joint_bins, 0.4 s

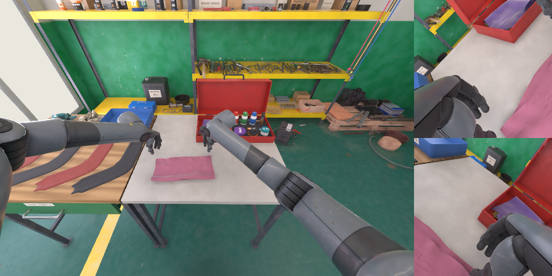R joints 53 14 -42 61 40 -66 32, 697 -4 893, -22 13 -97, 95 24 -18, 30, tips 17 24 123, 26 70 125, 6 70 124, -13 40 67. L joints 82 58 -107 80 88 -33 30, 683 269 890, -18 5 -98, -95 24 19, 30, tips 17 -23 124, 26 -70 124, 6 -70 124, -13 -40 67. Torso joints 700. Base. Head 0 42. Camera 134 0 1461, 74 0 -67, 0 -100 0

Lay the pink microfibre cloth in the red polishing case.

129 128 127 128 128 128 125 80 128 128 128 128 128 128 128 128 128 128 128 128 129 130 127 131 125 130 130 79 128 128 128 128 128 128 128 128 128 128 128 128 128 128 128 128 128 128
